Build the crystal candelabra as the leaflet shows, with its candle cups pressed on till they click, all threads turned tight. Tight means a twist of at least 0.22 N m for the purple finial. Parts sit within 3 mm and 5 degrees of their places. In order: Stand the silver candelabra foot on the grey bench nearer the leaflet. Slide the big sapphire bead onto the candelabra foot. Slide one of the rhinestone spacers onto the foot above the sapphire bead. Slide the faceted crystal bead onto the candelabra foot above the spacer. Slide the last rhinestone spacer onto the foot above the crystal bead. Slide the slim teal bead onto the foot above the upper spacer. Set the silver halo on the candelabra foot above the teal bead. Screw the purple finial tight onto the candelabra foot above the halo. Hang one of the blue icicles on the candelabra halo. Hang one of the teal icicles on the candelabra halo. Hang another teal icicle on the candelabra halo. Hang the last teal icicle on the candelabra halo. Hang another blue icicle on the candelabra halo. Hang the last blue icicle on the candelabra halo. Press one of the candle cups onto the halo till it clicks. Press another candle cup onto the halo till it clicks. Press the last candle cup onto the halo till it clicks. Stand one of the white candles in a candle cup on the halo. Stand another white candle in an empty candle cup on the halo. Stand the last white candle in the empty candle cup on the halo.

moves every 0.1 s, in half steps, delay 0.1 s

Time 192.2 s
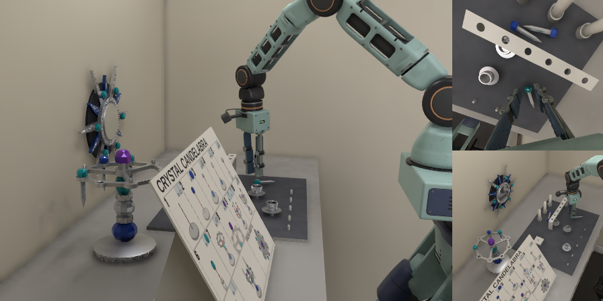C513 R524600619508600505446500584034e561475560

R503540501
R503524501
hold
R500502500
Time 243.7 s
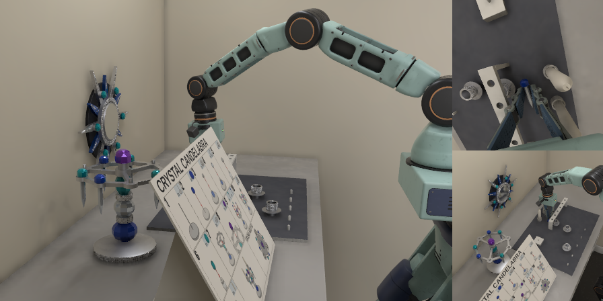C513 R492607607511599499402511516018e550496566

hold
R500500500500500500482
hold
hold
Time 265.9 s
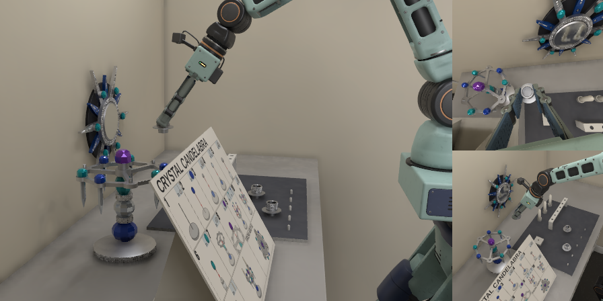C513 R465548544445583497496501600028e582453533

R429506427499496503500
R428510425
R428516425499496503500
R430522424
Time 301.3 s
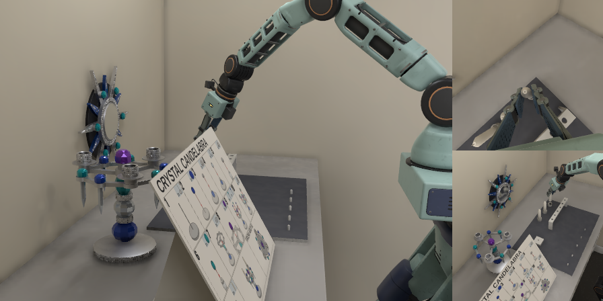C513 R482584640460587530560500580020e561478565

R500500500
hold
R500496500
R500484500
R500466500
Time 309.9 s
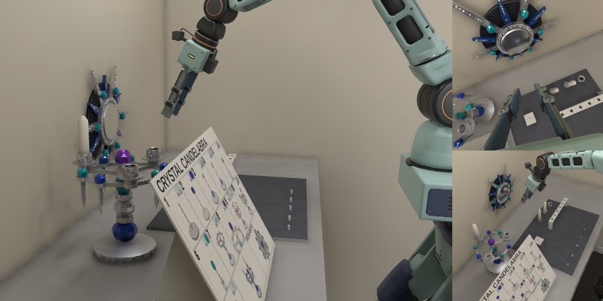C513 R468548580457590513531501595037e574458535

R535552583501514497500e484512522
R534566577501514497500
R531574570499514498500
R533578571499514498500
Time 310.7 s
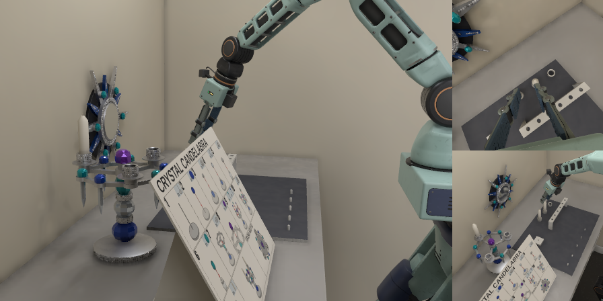C513 R484576613463591521550500587037e566466550

R508514514
hold
hold
hold
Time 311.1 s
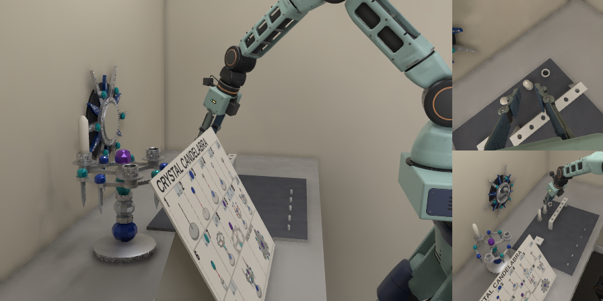C513 R486580618464591522552500585037e565468553

hold
R495512503
R489526506
R484540508
R481548510
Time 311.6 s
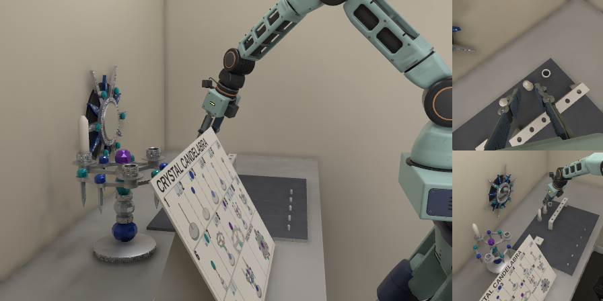C513 R484583618464591522552500585037e563470554

R481548510
R482540509
R488528507
R493516504
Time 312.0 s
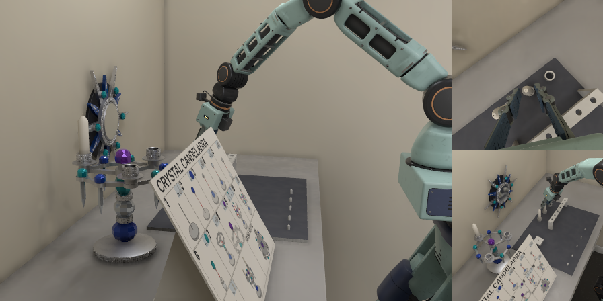C513 R480593620464591522552500585037e558478557

hold
hold
hold
R500500500500500500480
hold
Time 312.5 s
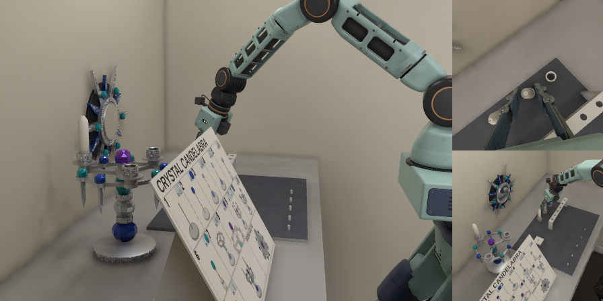C513 R479595621464591522552500585037e557479558

hold
hold
hold
hold
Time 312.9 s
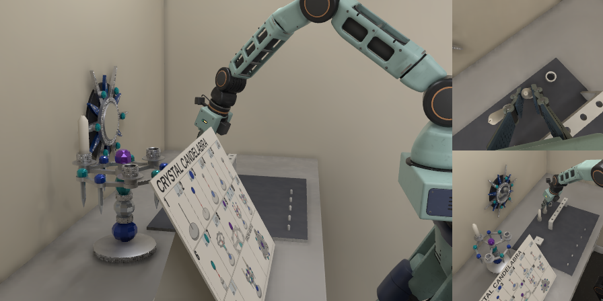C513 R479595621464591522552500585020e557479558

R499498498500500500496
R499490498
R500480500
R500466500
R500458500
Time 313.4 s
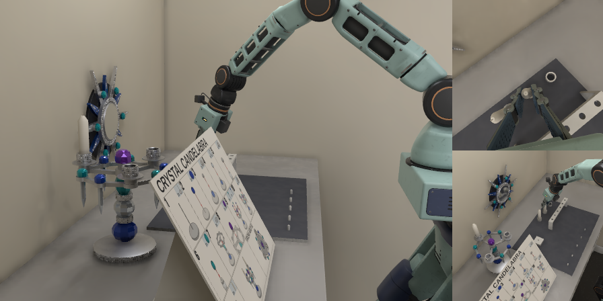C513 R479593621464591522552500585020e558478558

R501458502
R501466502
R500482500
hold
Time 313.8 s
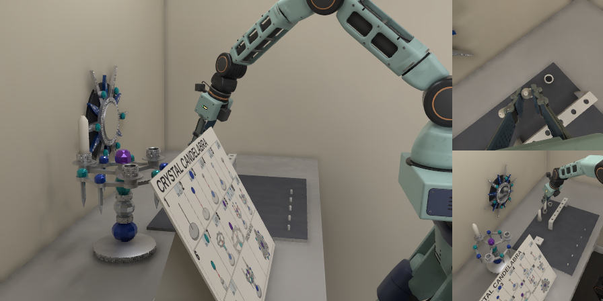C513 R479584621464591522552500585020e560474556

R500500500
hold
R500496500
R500484500
R500464500
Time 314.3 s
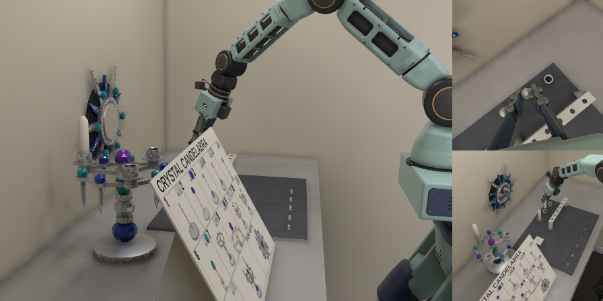C513 R479583621464591522552500585020e560474555

R500436500
R500412500
R500398500e521472475
R500392500
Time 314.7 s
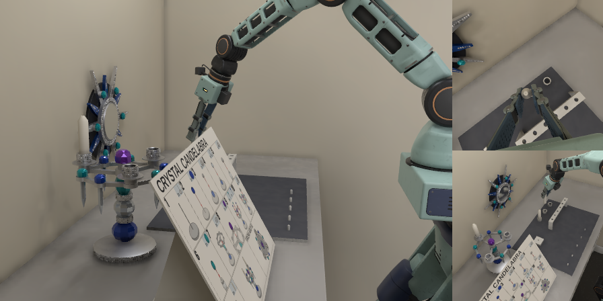C513 R479570621464591522552500585020e564469553

R499390498
R499392498
R499404489500498500500
R494422472500494500500
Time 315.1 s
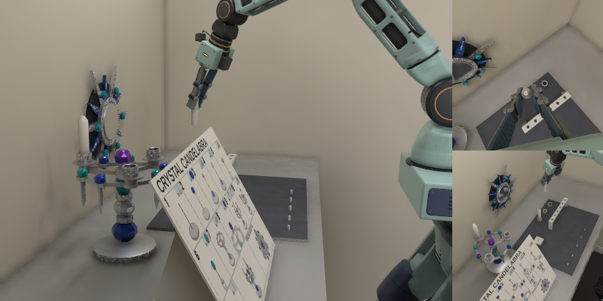C513 R479546621464591522552500585020e569464549

R490448444500490500500
R485474417499488498500
R483492400500484500500
R483498391500482500500
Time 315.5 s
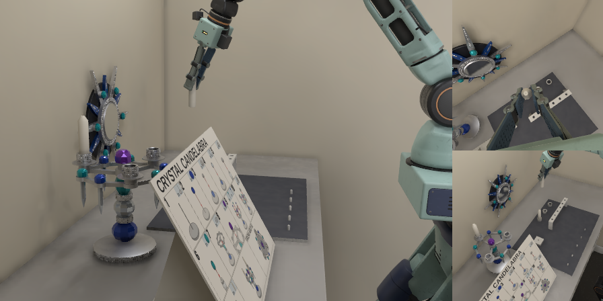C513 R477534609463591519546500589020e574459544

R484500393500482500500
R482500390499482498500
R481502392499482498500
R483502391500480500500
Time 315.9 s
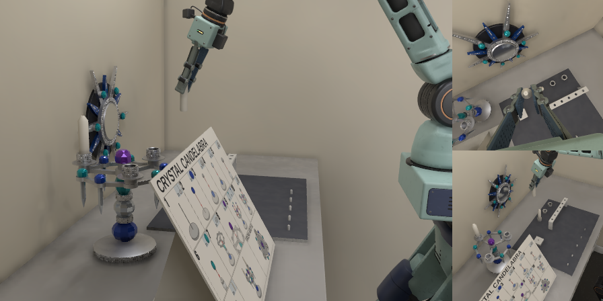C513 R473534585461591514534500594020e578455536

R484500393500480500500
R482500390497480499500e505498468
R481500392497482499500
R482500390500480500500
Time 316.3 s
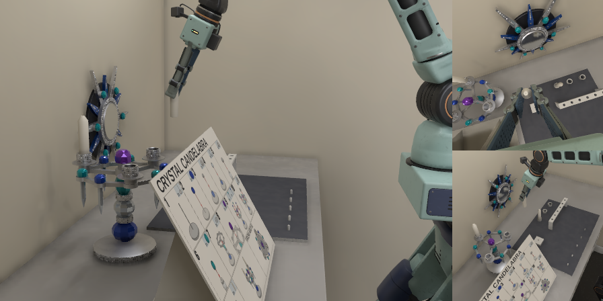C513 R469534561459591508519500598020e580454529

R483500391500480500500
R483500391498480501500
R483502391498480501500
R483502391500482500500
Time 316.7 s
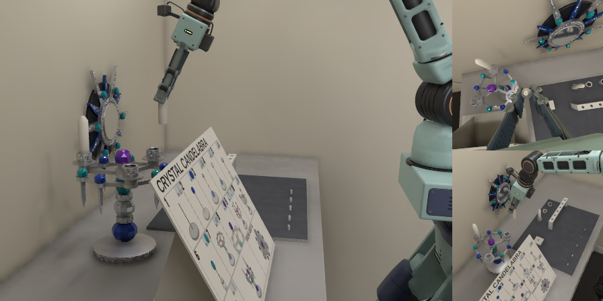C513 R465534537459591502505500600020e580454523

R482506390500482500500
R484514393500482500500
R484518393498482501500
R484520393498482501500
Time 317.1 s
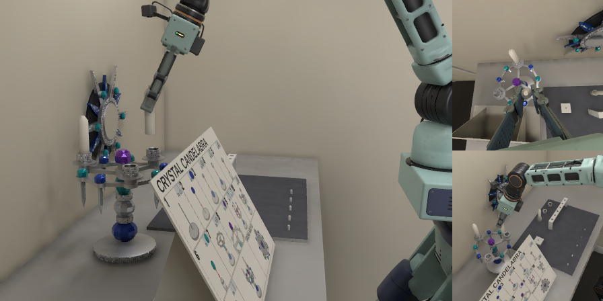C513 R461535513459591497491499600020e577457517

R484522398498484501500
R486520410500486500500
R490514430500488500500
R493510454498492501500
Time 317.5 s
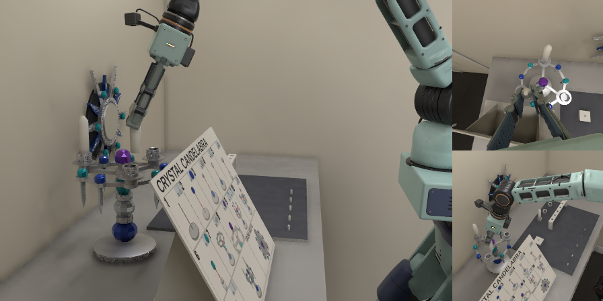C513 R458540491460591492479500598020e572462511

R496504480
hold
hold
hold
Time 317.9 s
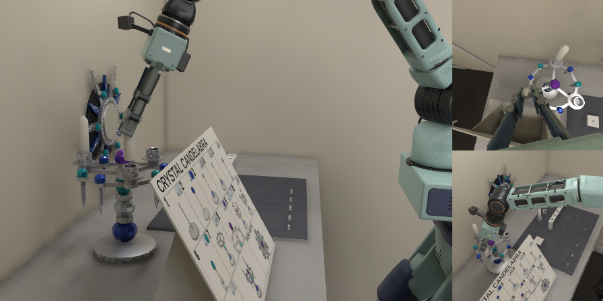C513 R457541485460591490475500597020e570464509

R502502499
R503506501502500499500
R501512502
R501516502502500499500
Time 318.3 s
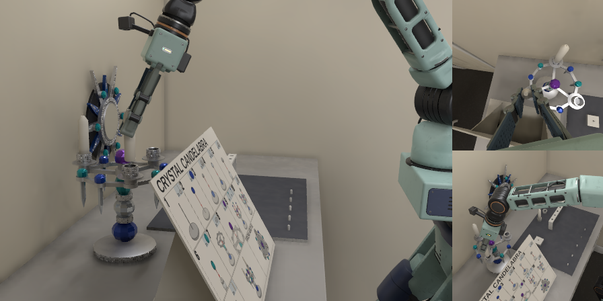C513 R457542485460591490475500597020e570464509

R500518500
R502520499
R502520499
R500518500
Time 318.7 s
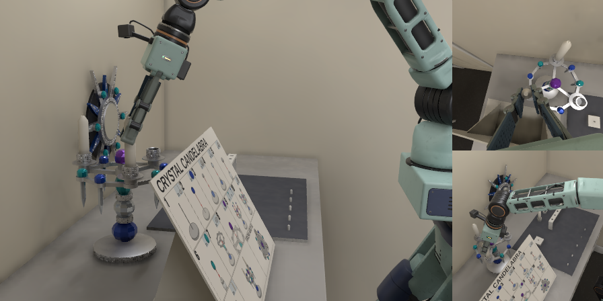C513 R457546485460591490475499597020e570465508

R500514500
R500510500
hold
hold
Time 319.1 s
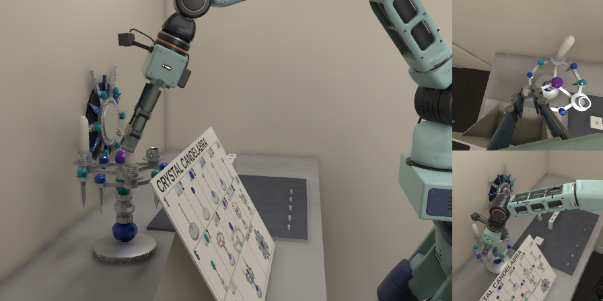C513 R457549485460591491475499597020e569465508

R500500500500500500517
R503498501
R507494501
R515486503
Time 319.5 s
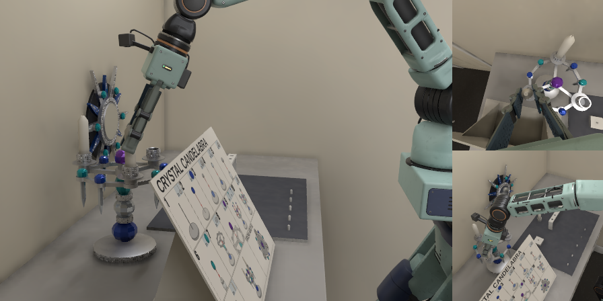C513 R457549485460591490475499597031e569465508

R530470509
R542458516502502499500
R544464531502504499500e548466509
R540480549500506500500
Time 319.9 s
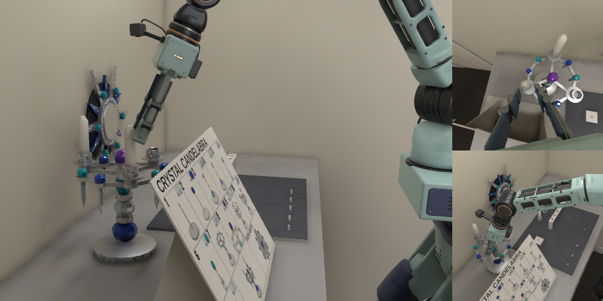C513 R463543487460591491476499597037e576460510

R527506572500510500500
R519526590500514500500
R512536595499516498500
R512536598499518498500
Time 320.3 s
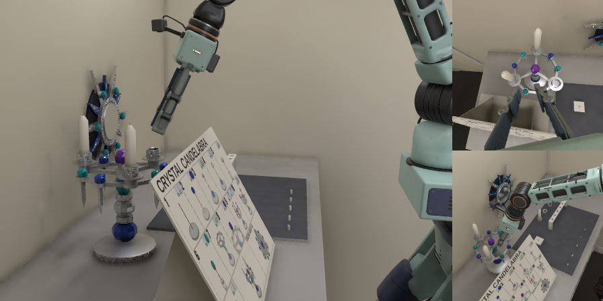C513 R470543501459591494483499599037e583454514

R513532600500518500500
R514526602502518499500
R514516602502518499500
R512508603500520500500
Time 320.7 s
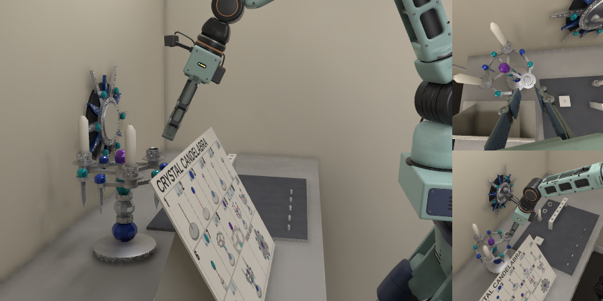C513 R473550523459591499496499600037e583453520

R512504603500520500500
R514506603500520500500
R513506600501518502500
R513508604501518502500
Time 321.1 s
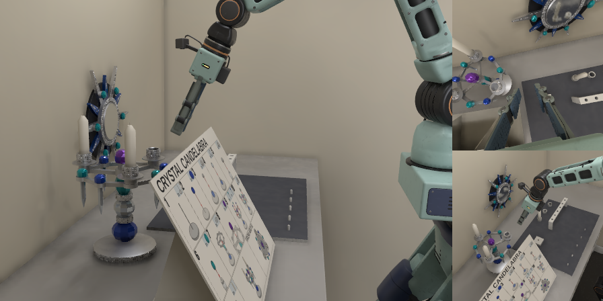C513 R476552546459591505511500599037e583452526

R513520597500518500500
R512534594502518499500
R509548586502516499500e470518516
R512560582500516500500
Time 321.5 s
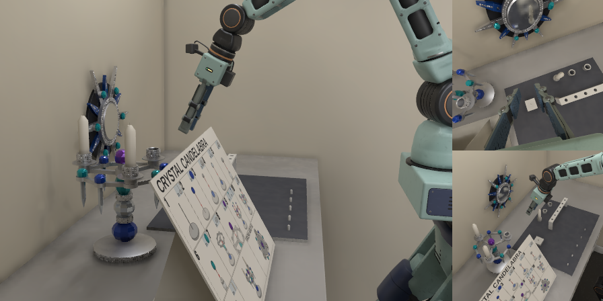C513 R479556568460591511525500597037e581454531

R510564578500514500500
R511566580501514502500
R509564577501514502500
R510558570500512500500
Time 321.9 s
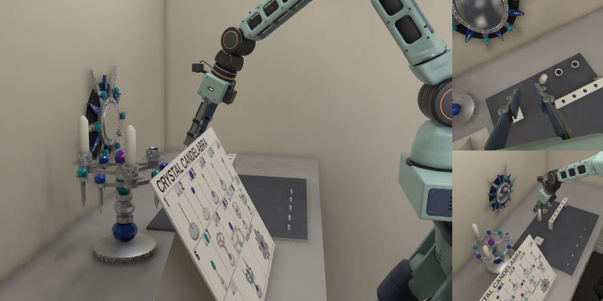C513 R481570586461591515535500594037e573459538

R507542551500508500500
R505528534501506502500
R501512515
hold
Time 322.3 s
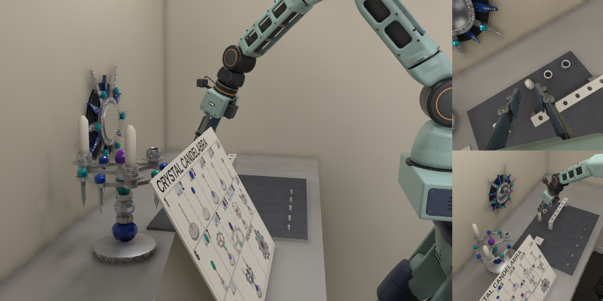C513 R483580598462591518542500591037e568464545

hold
R502500499
R500502500
R495512503
R489524506
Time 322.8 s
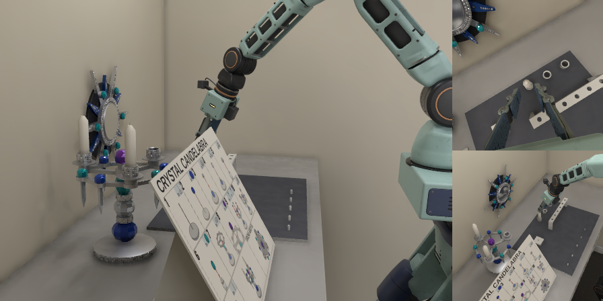C513 R483581598461590518542500591037e568464545

R483538507
R480546509499500498500
R480548509
R481540508
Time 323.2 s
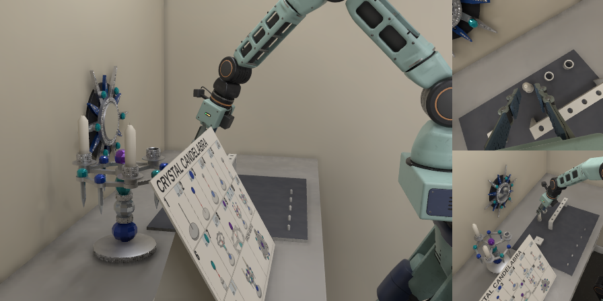C513 R480588600462591518542500591037e562470548

R489526506
R495516503
R496506500
R497502499
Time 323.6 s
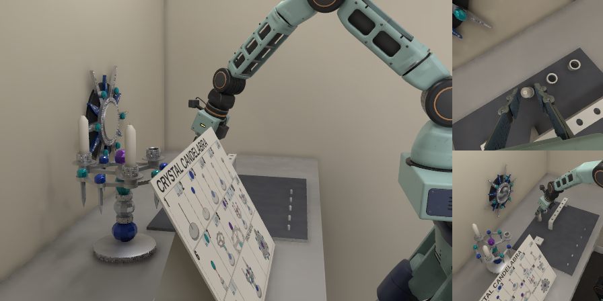C513 R477595601462591518542500591037e559474550

hold
R500500500500500500480
hold
hold
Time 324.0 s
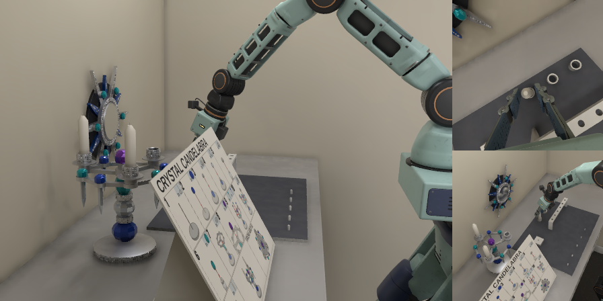C513 R477595601462591518542500591035e558475550

hold
hold
hold
R500498500
R500490500
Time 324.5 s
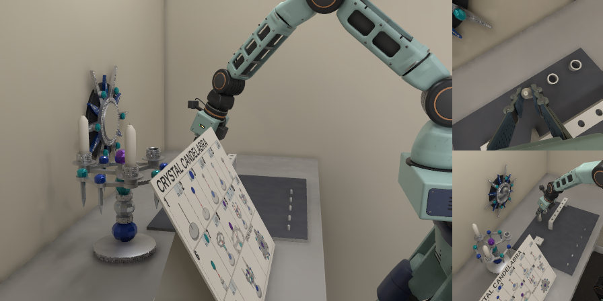C513 R477595601462591518542500591020e558475550

R500480500
R502466499
R502456499
R500458500
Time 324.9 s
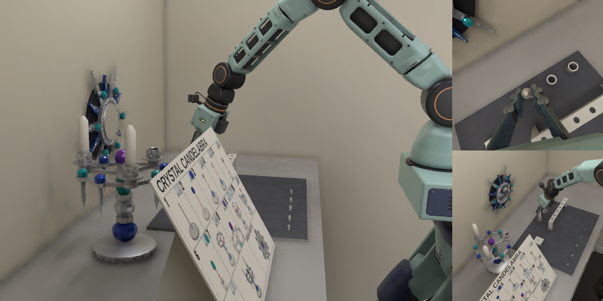C513 R477590601462591518542500591020e560472549

R499466503
R498482501
hold
R502500499
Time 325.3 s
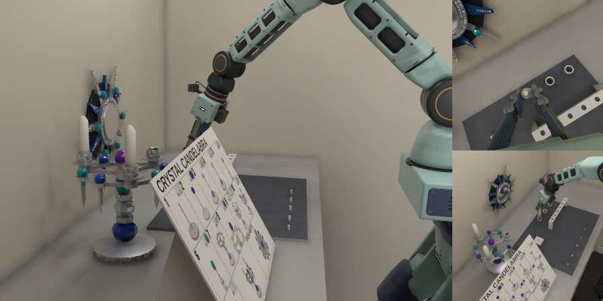C513 R477583601462591518542500591020e562470547

hold
R499498498
R499486494
R497468486500498500500
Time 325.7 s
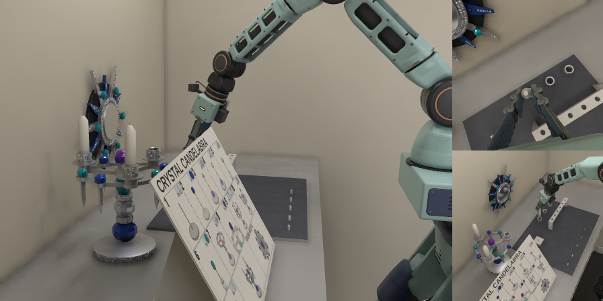C513 R477583601462591518542500591020e562469547

R497442472500496500500
R494422463500494500500
R493410456500492500500e530468459
R491406453500492500500e533470460
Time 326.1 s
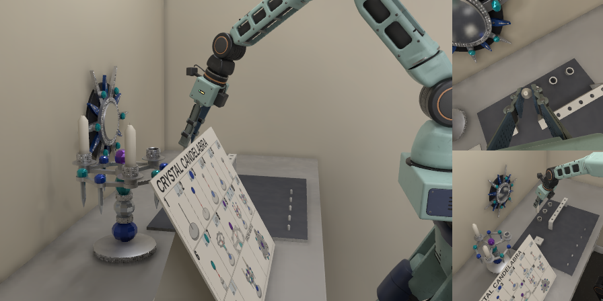C513 R476569594461591516539500592020e567464543

R491404450502492499500e536472469
R493406454502492499500e533474478
R493406454499492498500e531478481
R491410448499492498500e527482483
